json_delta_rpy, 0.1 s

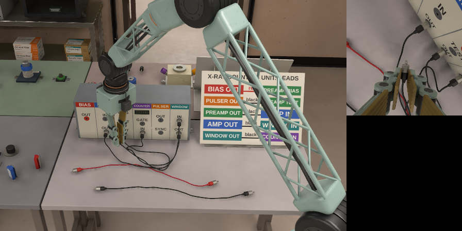R 656 -525 91, 4 -4 -100, -65 -76 1, 13. Camera 431 693 1087, 1 -81 -58, -100 -3 2

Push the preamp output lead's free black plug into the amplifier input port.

{"arm": {"position": {"x": 8.7, "y": -0.3, "z": 7.4}, "rotation": {"roll": 0.1, "pitch": 0.0, "yaw": -7.3}, "grip": 0.00}}
